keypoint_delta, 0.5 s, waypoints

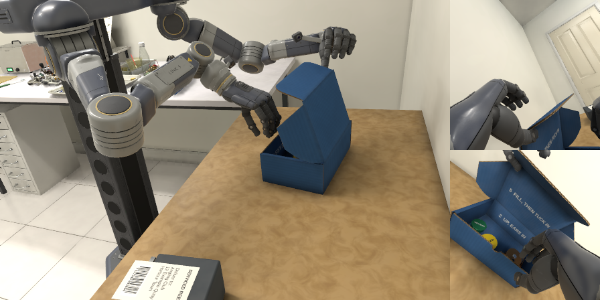R 55 370 791, 18 98 -9, 88 -20 -43, 26, tips 15 26 125, 21 67 126, 4 68 125, -12 68 122, -28 70 109. L 220 234 841, -31 49 -81, -6 84 54, 49, tips 15 -15 125, 21 -78 125, 4 -79 126, -12 -79 122, -27 -81 109. Base. Camera 1246, -6 46 88, 99 12 0

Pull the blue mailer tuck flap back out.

R505504501504498499496500502t500500499i500499500m500499500r500500500l500500500 L499499500502497498501504503t501497499i500499500m500499500r500500500l500500500 B500500500
